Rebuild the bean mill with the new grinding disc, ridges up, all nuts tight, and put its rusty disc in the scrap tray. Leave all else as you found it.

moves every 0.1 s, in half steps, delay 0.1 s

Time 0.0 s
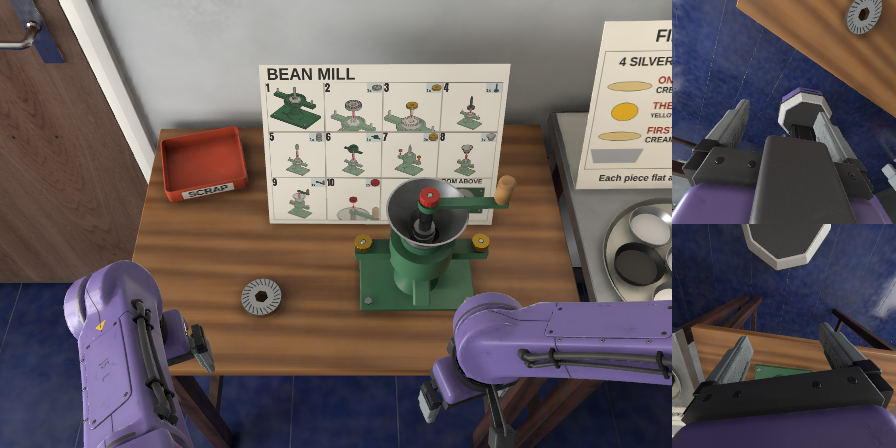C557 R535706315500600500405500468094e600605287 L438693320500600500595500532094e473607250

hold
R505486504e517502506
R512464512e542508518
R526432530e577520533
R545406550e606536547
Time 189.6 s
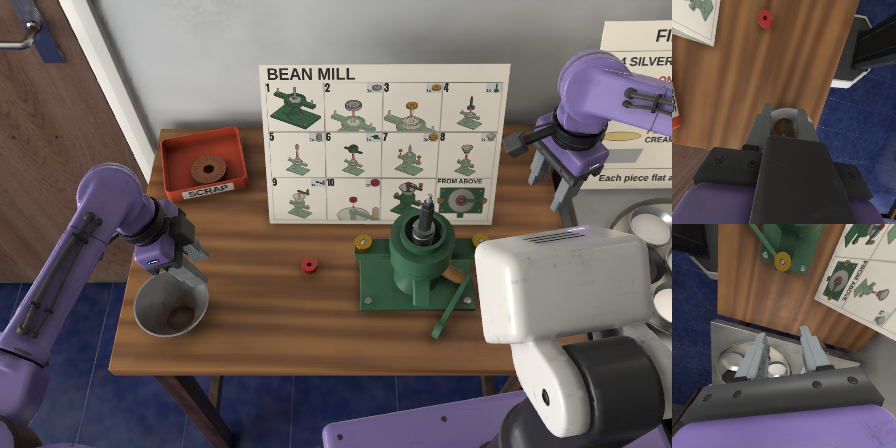C557 R574689388501600499455501589044e633621330 L433712368537593499532487406034e401666286

L404522481449382488500
L404524481447384488500e495518479
L404530481445384487500
L406534481443390487500
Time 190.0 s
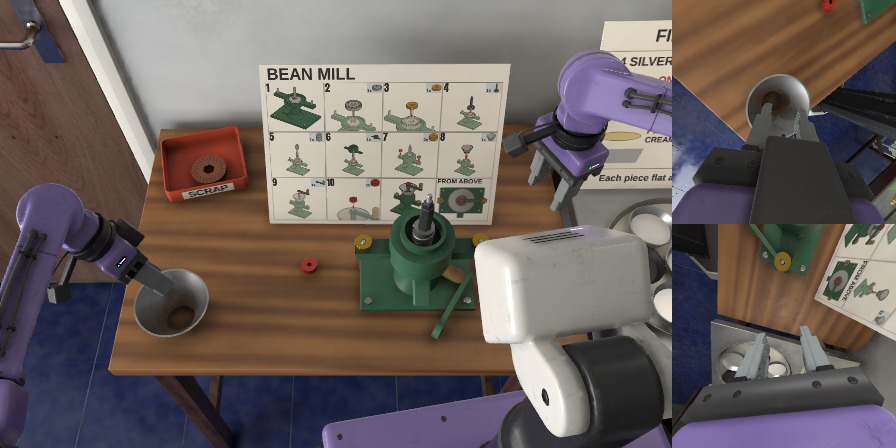C557 R574689388501600499455501589044e633621330 L419715365544590499576462448034e400668282

L424538484451408490500
L447536488463432492500
L473526492478462497500
hold
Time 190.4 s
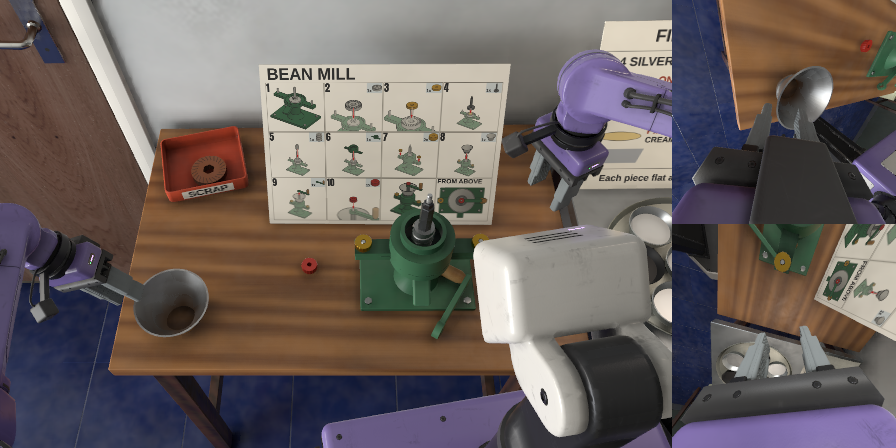C557 R574689388501600499455501589044e633621330 L408721363550587499587450497034e400669282

L498504498
hold
hold
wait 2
L506512501
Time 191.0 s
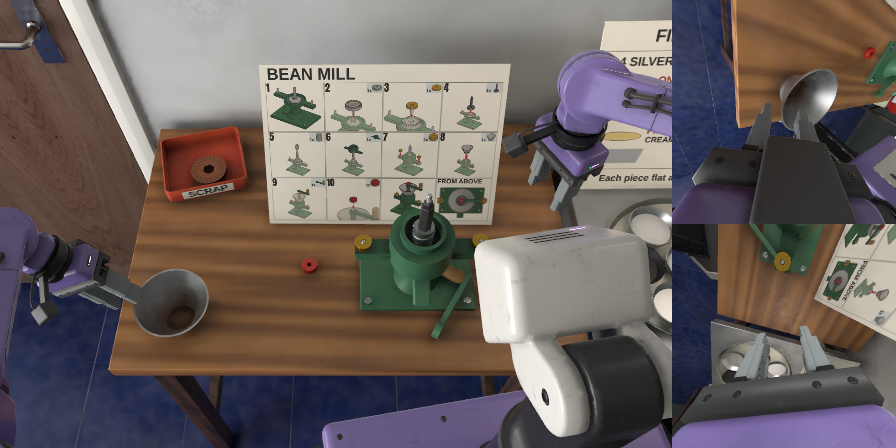C557 R574689388501600499455501589044e633621330 L408722362549587499587451499034e400669282

L514526500
L520538501
L520542501
L518536501
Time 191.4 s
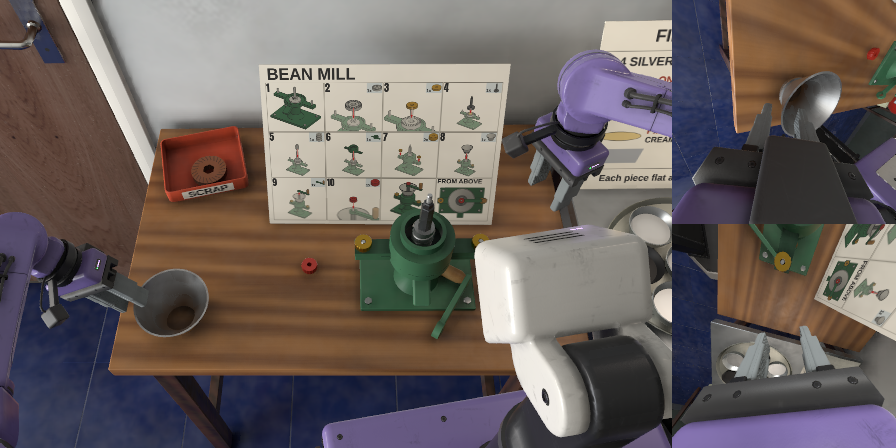C557 R574689388501600499455501589044e633621330 L410727363549587499587451499034e400670282

L514528498502498500500
L510516500
hold
L502502500500500500500
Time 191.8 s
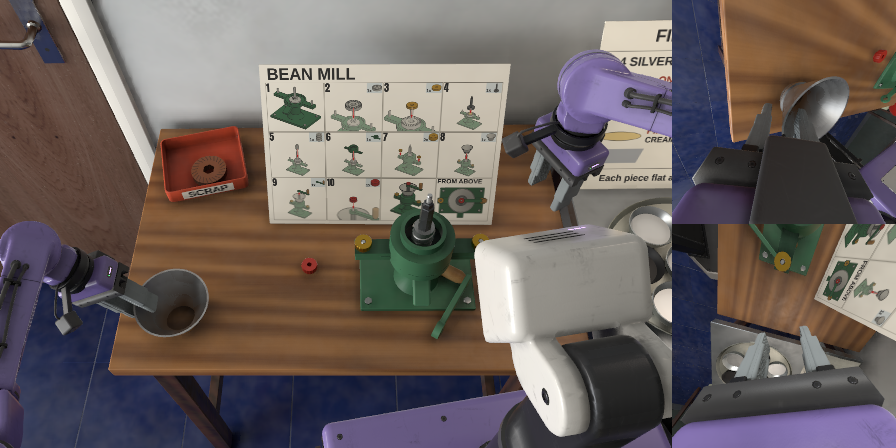C557 R574689387501600499455501589044e633621330 L412731362549587500587451499034e400671281

L500500500
L500500500500500500465
hold
hold
hold
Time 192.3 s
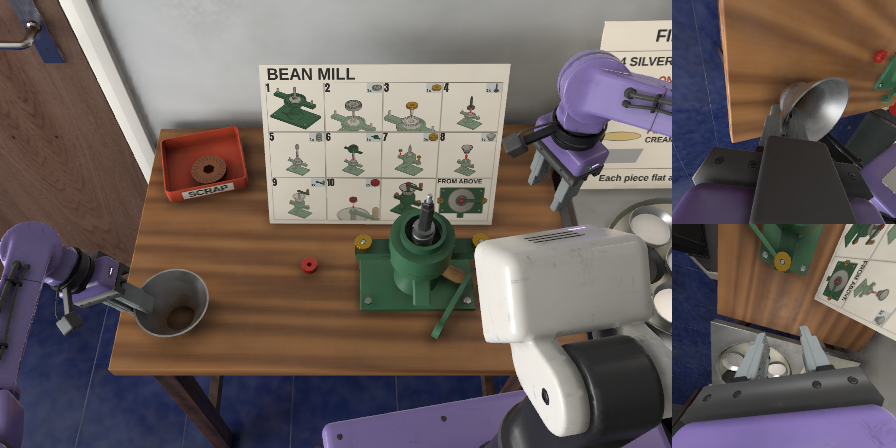C557 R574689388501600499455501589044e633621330 L412731362549587500587451499005e400671281

L500500500
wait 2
L500480500
L506458501
L529424507
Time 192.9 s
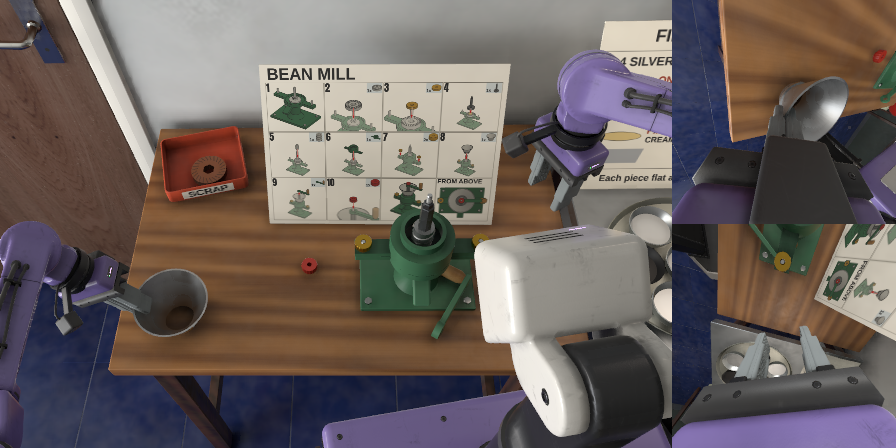C557 R574689388501600499455501589044e633621330 L412729362549587500587451499005e400670281

L557402511
L585388515
L604386519
L616388520
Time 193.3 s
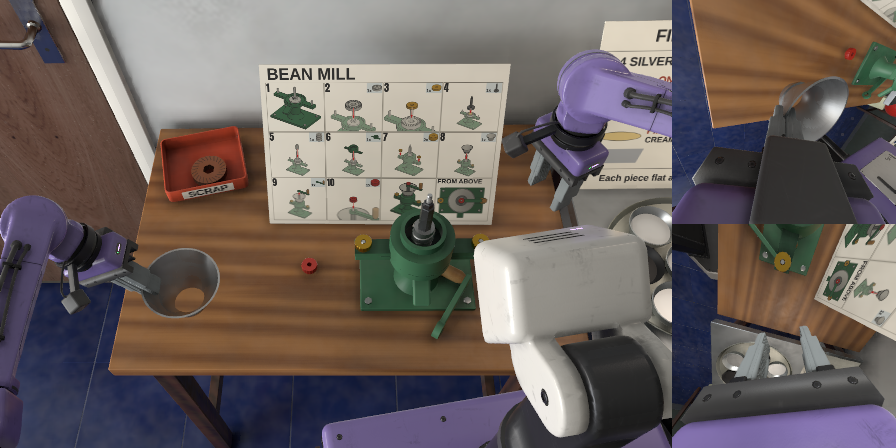C557 R574689388501600499455501590044e633621330 L424711365549587500587451499005e400668281

L624392522
L628396522e511460546
L630400523e514458551
L632402523e521450560
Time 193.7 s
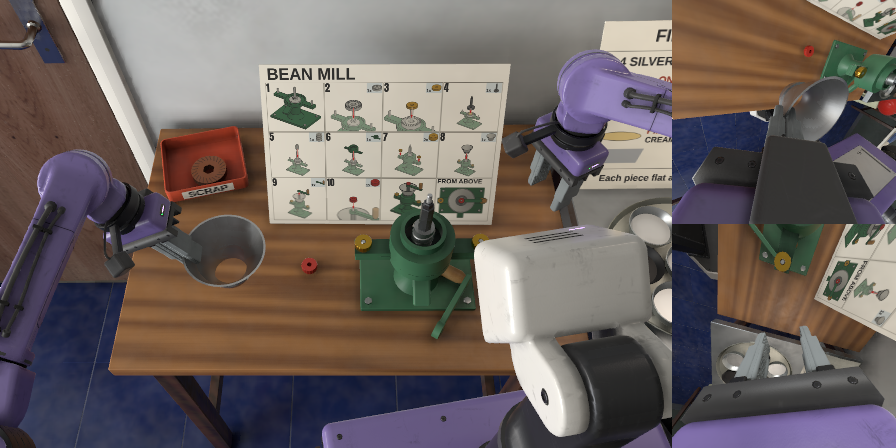C557 R574689388501600499455501589044e633621330 L445694369548587500587452499005e402661288

L634406521e527446563
L636408524e534440566
L638412524e542436569
L640414524e552432571
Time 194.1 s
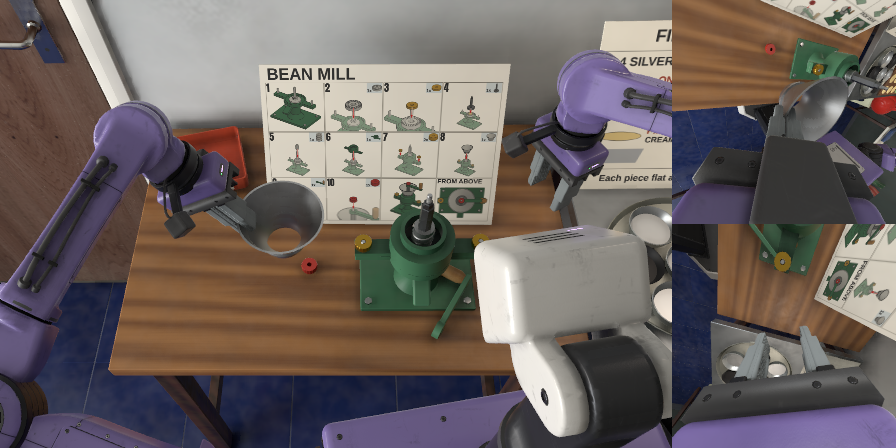C557 R574689388501600499455501589044e633621330 L468678373549587499587451499005e407651299

L642418524e559434572
L644422525e570436572
L646430527e578438571
L648442527e586444570
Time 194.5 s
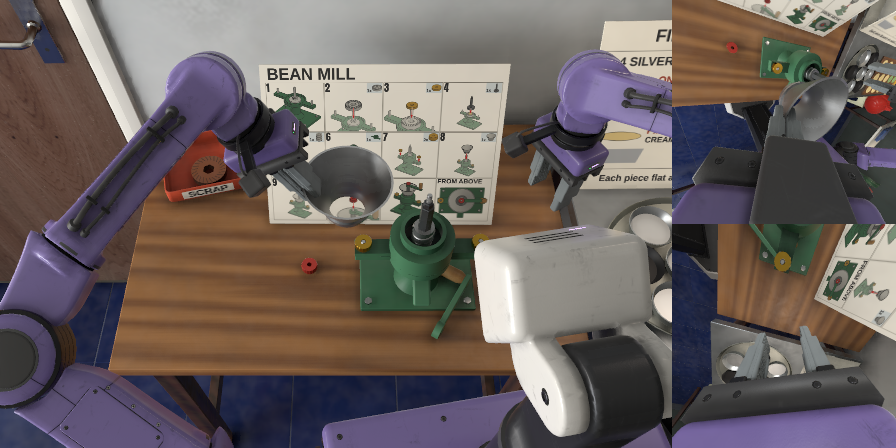C557 R574689388501600499455501589044e633621330 L492665377548587499587452499005e419639312

L644460527e587454564
L618496521e567476553
L583532515
L543570509
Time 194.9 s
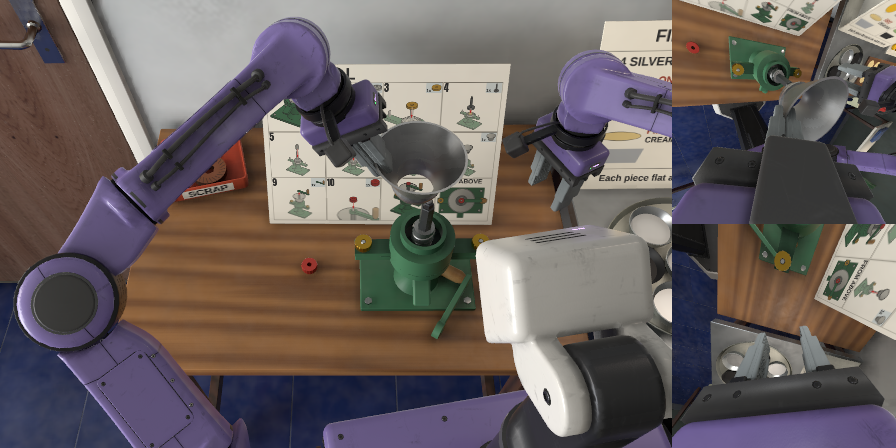C557 R574689388501600499455501590044e633621330 L514662381548588499588452499005e431634321

L515596504
L502610502e478542511
L498610502e476544510
L498594500e482540511
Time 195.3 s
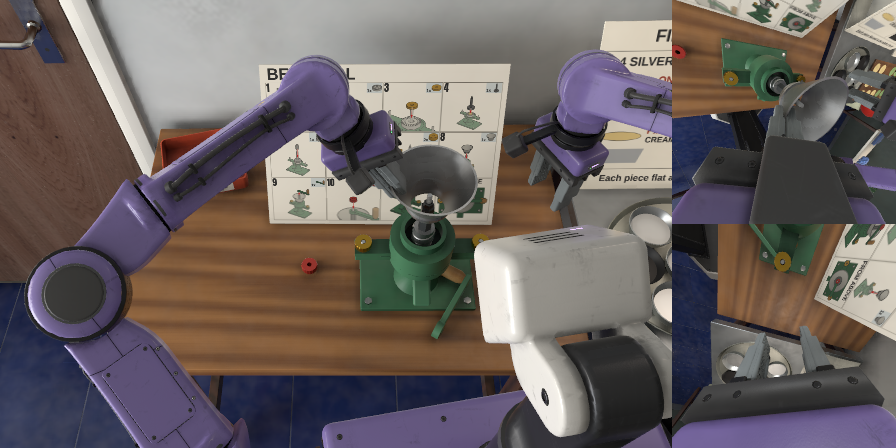C557 R574689388501600499455501589044e633621330 L516680381549587500587451499005e429639323

L498570500
L498542498
hold
hold
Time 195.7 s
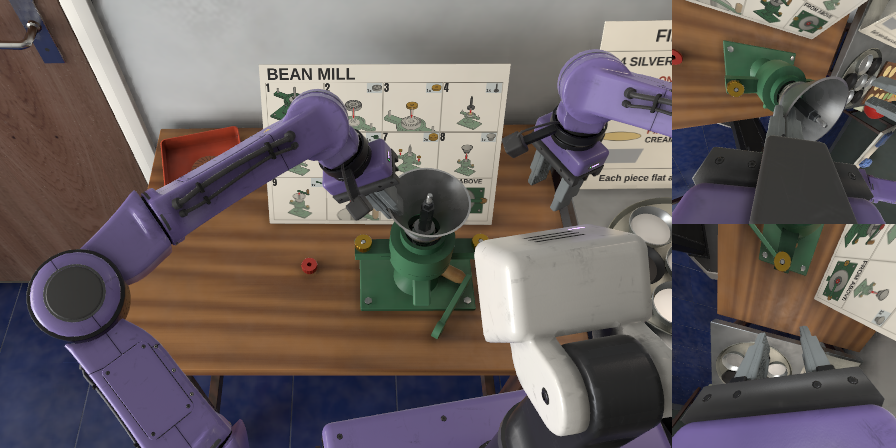C557 R574689388501600499455501589044e633621330 L516689381549587500587451499005e427643324

L500500500
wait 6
L500502498
L500508498
L498512498
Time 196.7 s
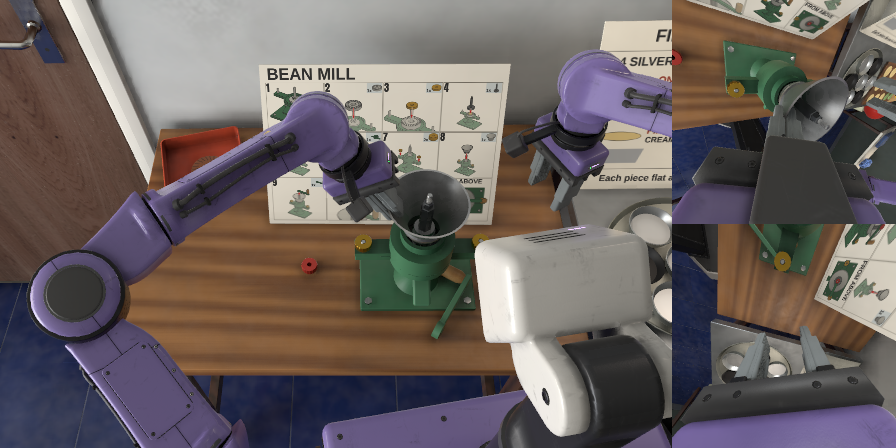C557 R574689388501600499455501589044e633621330 L516689381549587500587451499005e427643324

L498514500
L500512500
L500514500
L500514500500502500500
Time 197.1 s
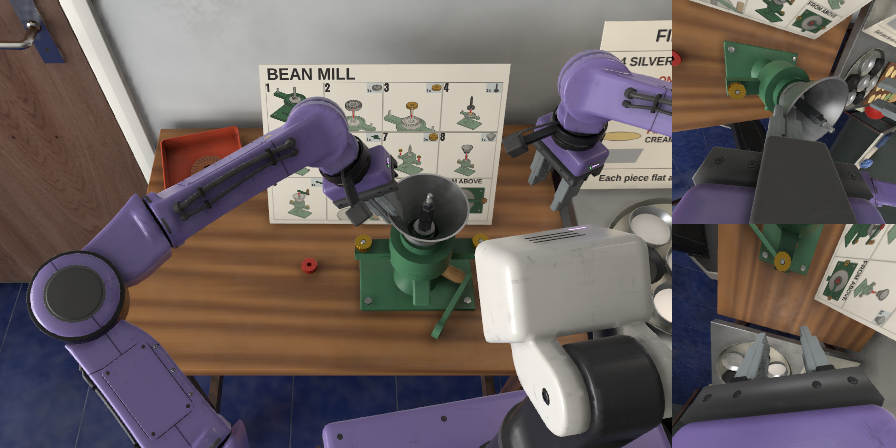C557 R574689388501600499455501589044e633621330 L516692381549587500587451499005e427644325

L500512500
L500508500
hold
hold
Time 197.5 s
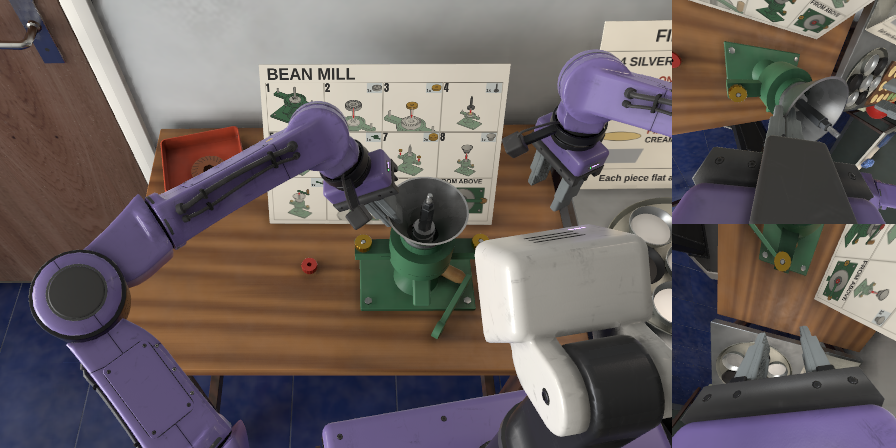C557 R574689388501600499455501589044e633621330 L516694381549587499587451498005e426645325

hold
L500502498500500502529
hold
hold
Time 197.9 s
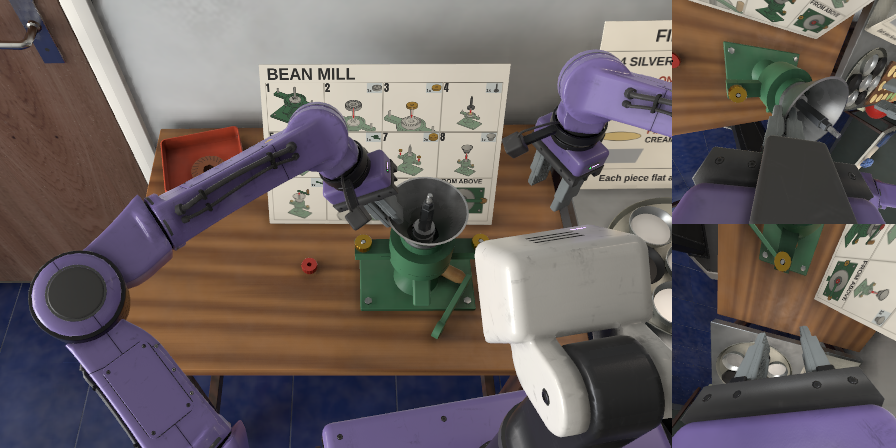C557 R574689388501600499455501589044e633621330 L516694381549587499587451498034e427645325

hold
L498496500
L490482500
L480466501500500500494
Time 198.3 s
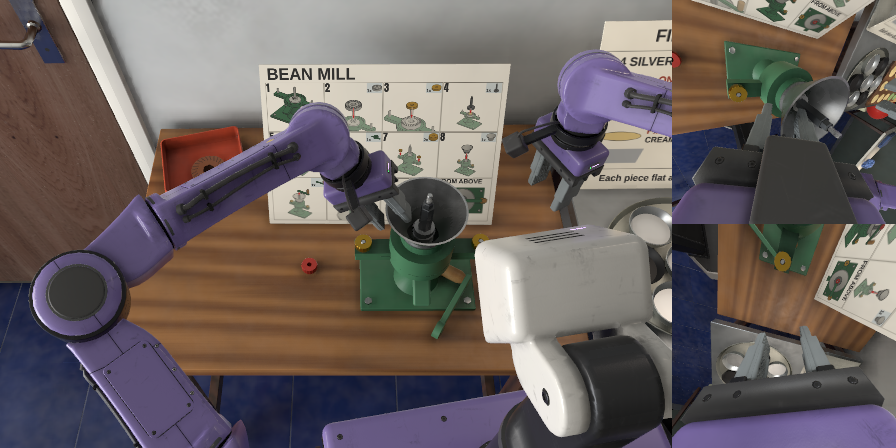C557 R574689388501600499455501589044e633621330 L515693381549587499587451498034e427644325

L472450500
L469444493
L474456470506506499500e473496467
L485476443512512498500e462506460
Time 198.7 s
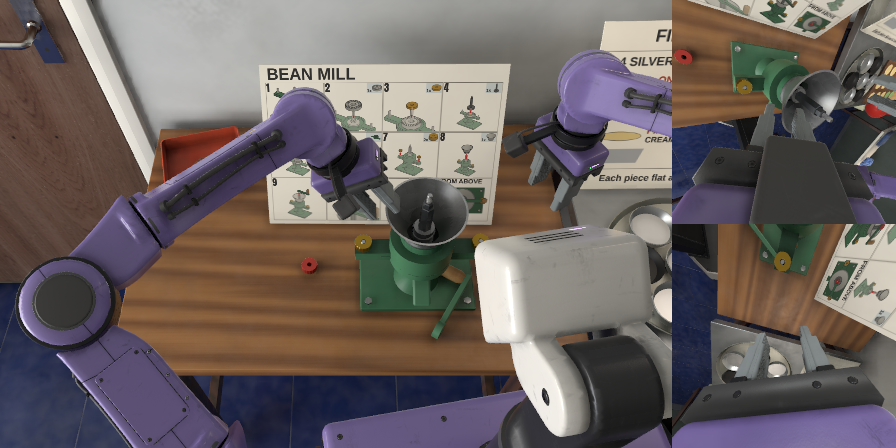C557 R574689388501600499455501589044e633621330 L511685380549587500587451498028e424642321

L503508407518520501500e457512455
L520538388521526507500e464508458
L537566384522528516500e483502477
L551588397523528520500e506494503
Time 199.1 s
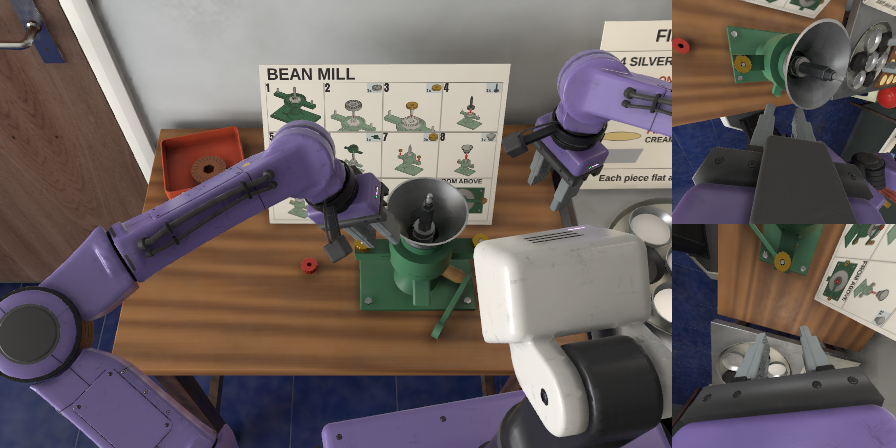C557 R574689387501600499455501589044e633621330 L513689363546589504587455480028e418643314

L560604414524526526500e530480529
L563616433528524527500e559470550
L564624451534522530500e586464568
L563628472542520529500e613462577
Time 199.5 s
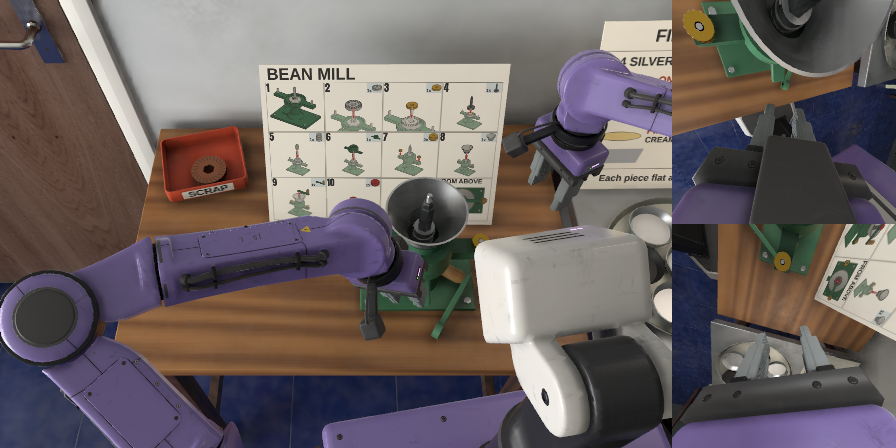C557 R574689388501600499455501590044e633621330 L523708350533594513589474462028e426639321

L558626491549518526500e631468579
L550618506549516522500e636484574
L536594514538512514500
L524566516525508506500
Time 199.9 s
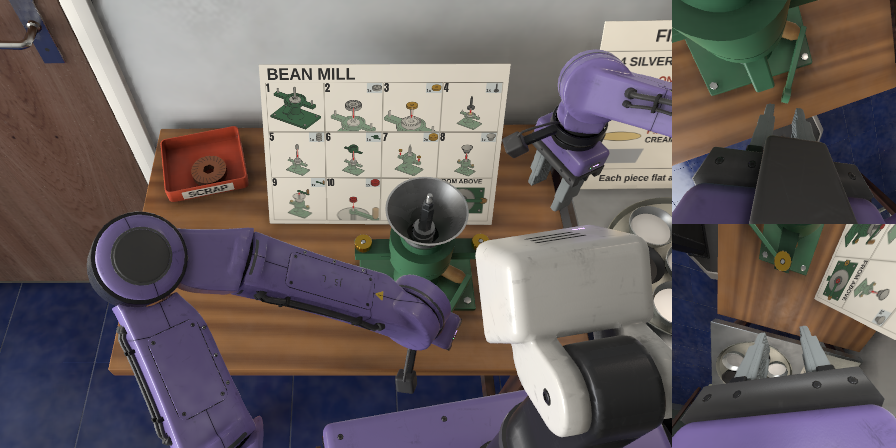C557 R574689388501600499455501589044e633621330 L532729350522591535586499450028e448636334

L512536514
hold
hold
L500500502502500500500
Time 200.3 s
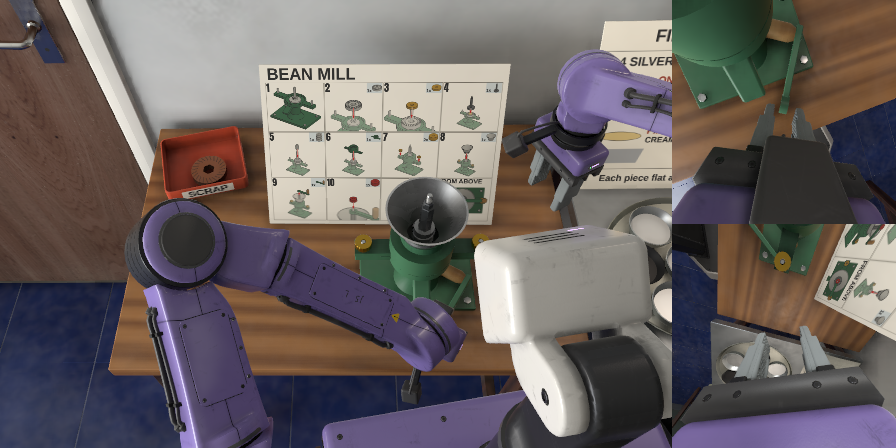C557 R574689388501600499455501589044e633621330 L533733351522589539586502448028e452638336

hold
L500500500
R500500500
hold
hold
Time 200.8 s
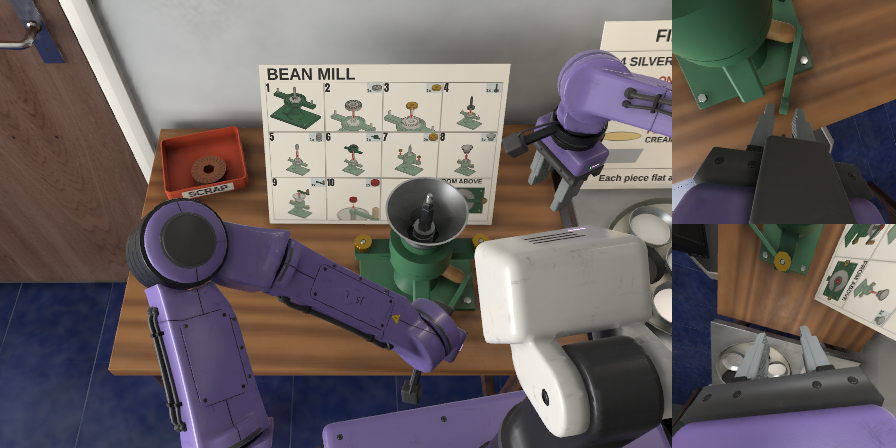C557 R574689388501600499455501589044e633621330 L533733351522589540586502448028e452637336

L505520509498500500500
L508538515496498497500
L509546520
L509540518496500497500
L506526511
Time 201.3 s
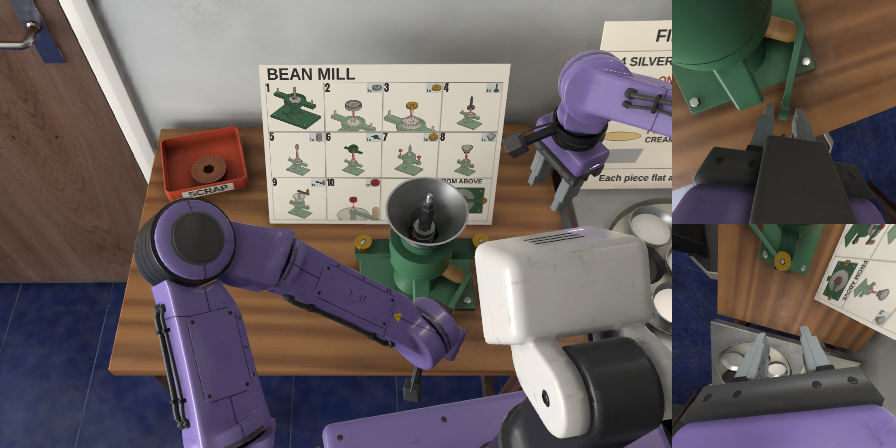C557 R574689388501600499455501589044e633622330 L535739354522589539586501449028e454642339

hold
L500502500500500500500
hold
L500500500500500500472
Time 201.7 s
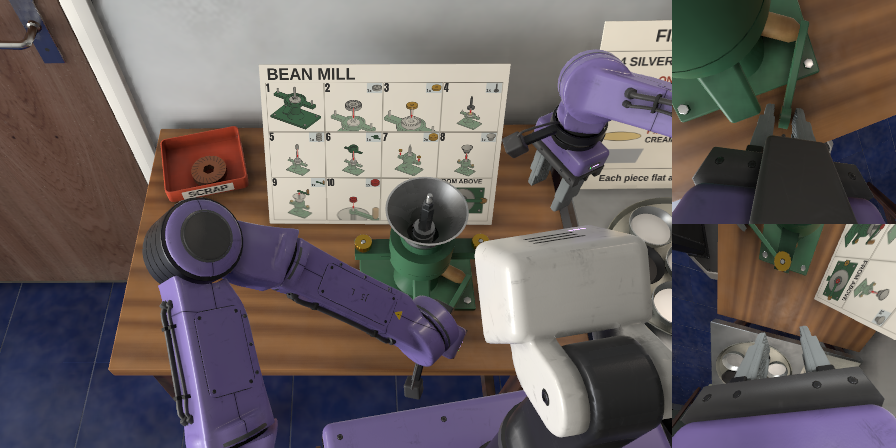C557 R574689388501600499455501589044e633622330 L535741355523590538586500449028e454643340

hold
L500500500
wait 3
L497490495
L496480489500504500500e485492492
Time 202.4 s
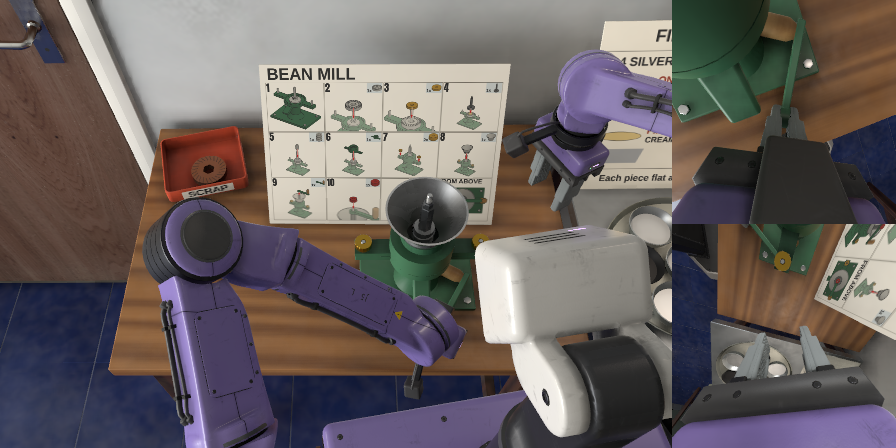C557 R574689388501600499455501590044e633622330 L535741355523590538586500448012e454643340

L502476486500534500500e461498488
L510480485500568500500
L520482487504590503500
L530476491511592506500
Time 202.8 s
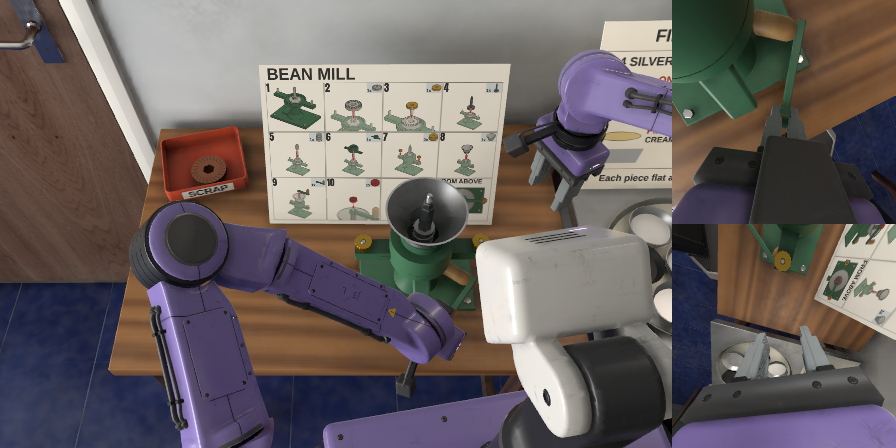C557 R574689387501600499455501589044e633621330 L536738352530590531571500430012e448643338

L544454501529578511500
R501500496498502500500 L555428511544562515500e538454490
R498500486484510499500 L559408522554546517500e551442484
R494502471466518497500 L558398529556534517500e556436477
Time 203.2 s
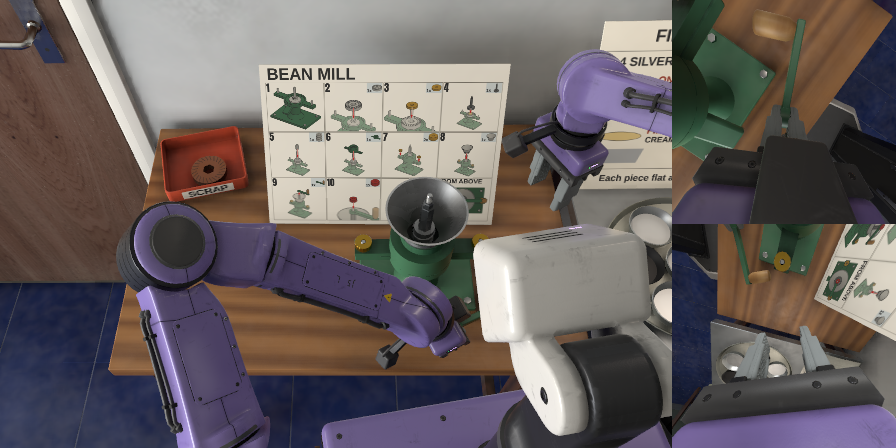C557 R574689387501600498456502590044e632621330 L543730353538587531533518407012e452636336

R490502462452524494500 L557394533556526515500e559434471
R486502457447526492500 L559392534554522515500e560436467
R488500458445528489500 L560392532554520515500e561440463
R489500456443528487500 L558396529552518516500e559448463
